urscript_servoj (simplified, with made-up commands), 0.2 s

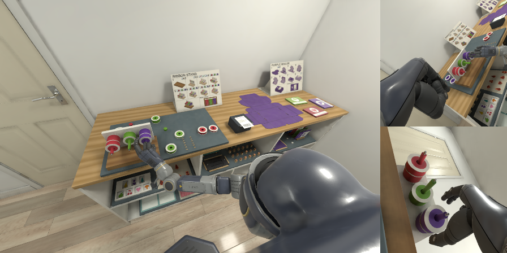R joints 48 29 -102 77 -113 -54 88, 584 -81 124, 97 -26 1, 17 68 71, 79, tips 15 0 125, 24 94 126, 6 94 126, -10 41 63, -21 39 58. L joints 69 66 -28 87 104 -103 -38, 438 344 348, 24 -35 -91, -52 74 -42, 0, tips 21 -44 80, 18 -47 124, 6 -44 74, -10 -40 66, -22 -39 60. Torso joints 585. Base. Head -33 42. Camera 104 -44 633, 62 -40 -67, -54 -84 0
right: servoj([0.8350, 0.5061, -1.7803, 1.3452, -1.9683, -0.9399, 1.5402])
right: rq_move(44)
right: set_thumb([0.015, 0.000, 0.125])
right: set_index([0.024, 0.094, 0.126])
right: set_middle([0.006, 0.094, 0.126])
right: set_ring([-0.010, 0.041, 0.063])
right: set_little([-0.021, 0.039, 0.058])
left: servoj([1.1992, 1.1463, -0.4924, 1.5176, 1.8237, -1.7934, -0.6662])
left: rq_move(255)
left: set_thumb([0.021, -0.044, 0.080])
left: set_index([0.018, -0.047, 0.124])
left: set_middle([0.006, -0.044, 0.074])
left: set_ring([-0.010, -0.040, 0.066])
left: set_little([-0.022, -0.039, 0.060])
set_torso([0.585])
set_base([0.000, 0.000, 0.0000])
set_head([-0.5710, 0.7376])

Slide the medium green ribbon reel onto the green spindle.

right: servoj([0.9578, 0.4614, -1.9155, 1.4230, -1.9889, -0.9606, 1.4827])
right: set_ring([-0.010, 0.041, 0.065])
right: set_little([-0.021, 0.039, 0.059])
left: set_thumb([0.021, -0.044, 0.081])
left: set_index([0.017, -0.048, 0.124])
left: set_middle([0.006, -0.043, 0.074])
set_base([0.000, 0.000, -0.0001])
